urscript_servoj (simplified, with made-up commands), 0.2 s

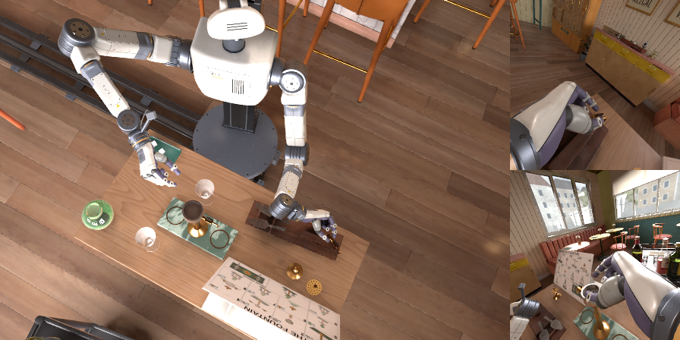R joints -36 131 44 116 33 -5 139, 558 -70 1093, 15 82 -56, 94 5 33, 19, tips 15 23 125, 15 71 126, 7 43 74, -10 40 66, -21 39 59. L joints 27 15 -4 97 -54 -105 131, 563 483 830, 60 63 -50, 72 -69 0, 5, tips 15 -33 125, 15 -61 126, 6 -44 74, -10 -40 66, -22 -39 60. Torso joints 545. Base. Camera 987 220 2407, -36 -4 -93, -21 98 5
right: servoj([-0.6363, 2.2921, 0.7664, 2.0315, 0.5760, -0.0907, 2.4339])
right: rq_move(205)
right: set_thumb([0.015, 0.023, 0.125])
right: set_index([0.015, 0.071, 0.126])
right: set_middle([0.007, 0.043, 0.074])
right: set_ring([-0.010, 0.040, 0.066])
right: set_little([-0.021, 0.039, 0.059])
left: servoj([0.4717, 0.2535, -0.0688, 1.6866, -0.9437, -1.8405, 2.2946])
left: rq_move(243)
left: set_thumb([0.015, -0.033, 0.125])
left: set_index([0.015, -0.061, 0.126])
left: set_middle([0.006, -0.044, 0.074])
left: set_ring([-0.010, -0.040, 0.066])
left: set_little([-0.022, -0.039, 0.060])
set_torso([0.545])
set_base([0.000, 0.000, 0.0000])

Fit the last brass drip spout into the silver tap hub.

right: rq_move(206)
right: set_thumb([0.015, 0.023, 0.124])
right: set_middle([0.007, 0.044, 0.074])
right: set_little([-0.022, 0.039, 0.059])
left: servoj([0.4685, 0.2568, -0.0656, 1.6851, -0.9390, -1.8352, 2.2973])
left: set_thumb([0.015, -0.033, 0.124])
left: set_index([0.015, -0.061, 0.125])
left: set_middle([0.006, -0.044, 0.073])
left: set_ring([-0.010, -0.040, 0.065])
left: set_little([-0.021, -0.039, 0.060])
